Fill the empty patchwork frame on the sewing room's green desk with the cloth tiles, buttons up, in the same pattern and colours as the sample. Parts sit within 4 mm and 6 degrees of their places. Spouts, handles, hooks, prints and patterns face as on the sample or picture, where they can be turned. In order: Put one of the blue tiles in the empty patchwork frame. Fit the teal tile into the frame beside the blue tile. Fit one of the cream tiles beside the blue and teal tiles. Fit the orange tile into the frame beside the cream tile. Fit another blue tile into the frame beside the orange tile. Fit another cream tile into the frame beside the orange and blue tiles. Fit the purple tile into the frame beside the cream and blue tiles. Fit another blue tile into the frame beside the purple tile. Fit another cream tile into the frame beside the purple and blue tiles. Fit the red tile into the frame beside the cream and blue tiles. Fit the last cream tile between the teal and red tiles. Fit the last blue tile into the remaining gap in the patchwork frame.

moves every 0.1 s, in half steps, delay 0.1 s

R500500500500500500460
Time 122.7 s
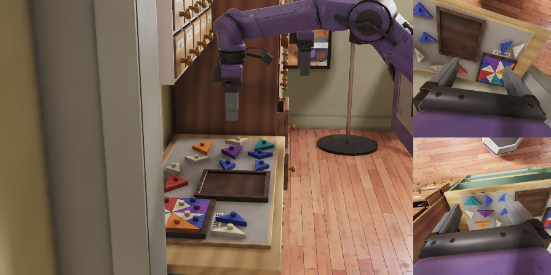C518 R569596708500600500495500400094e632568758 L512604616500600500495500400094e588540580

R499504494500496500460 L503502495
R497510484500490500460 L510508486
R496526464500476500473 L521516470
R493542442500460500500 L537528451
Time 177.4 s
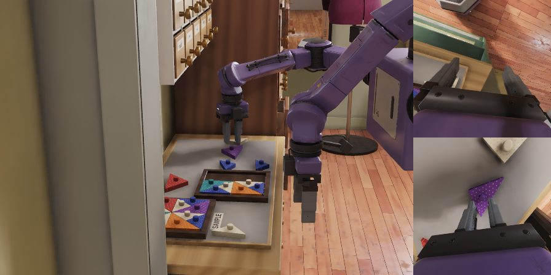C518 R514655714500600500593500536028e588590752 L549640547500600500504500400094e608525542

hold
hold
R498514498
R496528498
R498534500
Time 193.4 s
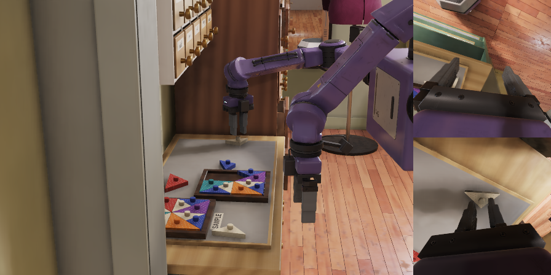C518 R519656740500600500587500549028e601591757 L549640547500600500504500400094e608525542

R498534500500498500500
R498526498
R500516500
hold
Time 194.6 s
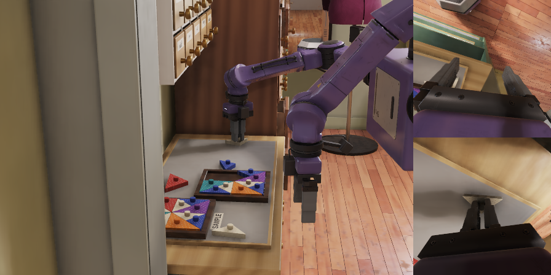C518 R519662740500600500587500550015e600592757 L549640547500600500504500400094e608525542

hold
hold
hold
R500482500
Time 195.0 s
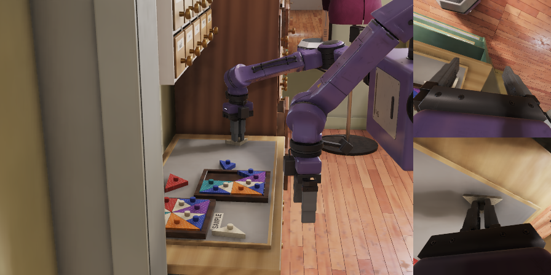C518 R519662740499600500587500550015e600592757 L549640547500600500504500400094e608525542

R500464498
R499450488500496500500
R500452472500490498500
R500462448500480498500
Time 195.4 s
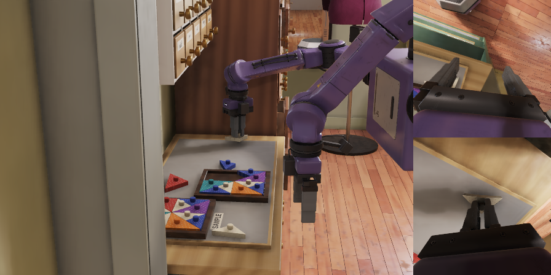C518 R519657739499600500586501551015e601591757 L549640547500600500504500400094e608525542

R500476420500470498500
R500488390500458500500
R500496368500448500500e452500481
R499498354500442500500e442502474
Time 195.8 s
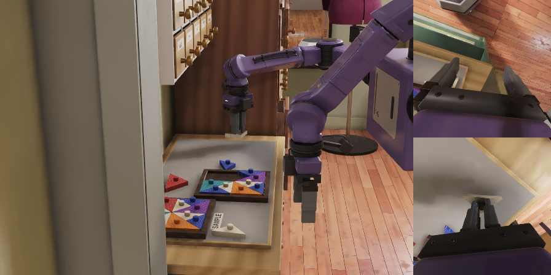C518 R519652727500600500577500564015e598590756 L549640547500600500504500400094e608525542

R501500350498442500500e433506467
R501500350498442500500
R501502350498442500500
R499500352500442500500
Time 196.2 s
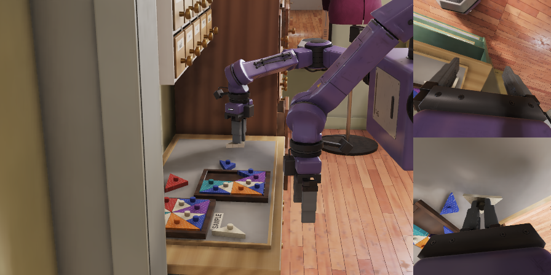C518 R519652700500600500549500587015e586590751 L549640547500600500504500400094e608525542

R499500352500442500500e417500430
R499498352498442500500e422502426
R501500358498444500500e428506421
R501500378498452500500e440504426
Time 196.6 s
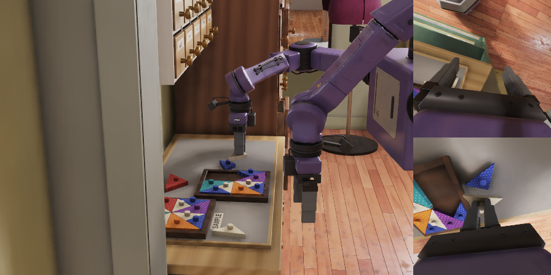C518 R519652674500600501515499599015e572590739 L549640547500600500504500400094e608525542

R501500402498462500500e451510435
R499504434498474500500e471508454
R499508458500484500500e482508471
R499516480500492500500
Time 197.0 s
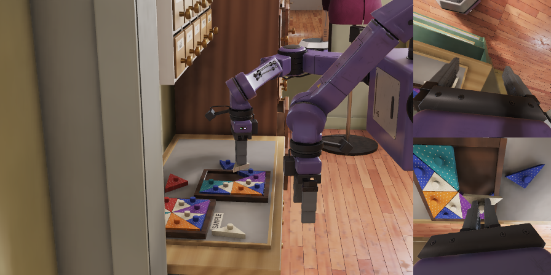C518 R519652654500600500489500599015e562591727 L549640546500600500504500400094e608525542

R500522494
R500518500
hold
hold
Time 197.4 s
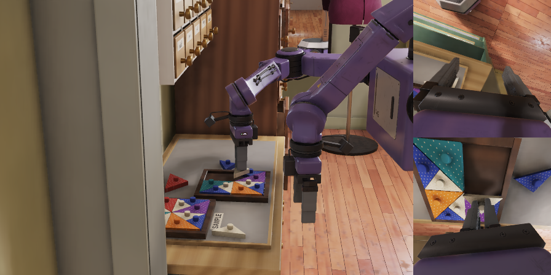C518 R519655652500600500485500599015e561592724 L549640547500600500504500400094e608525542

hold
hold
R500502500498500502500
R500506500
